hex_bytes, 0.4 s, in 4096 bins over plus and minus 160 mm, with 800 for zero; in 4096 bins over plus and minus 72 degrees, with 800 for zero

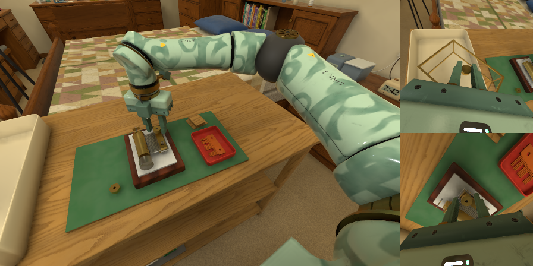R -131 337 356, 0 100 0, 98 0 -18, 35. L -522 230 155, -7 57 82, 100 0 8, 21. Base. Head -31 45. Camera 1224, 0 71 71, 100 0 0

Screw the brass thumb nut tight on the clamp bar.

8018077FE7FD8042A9AE1800800800800800800FFB800800800800800
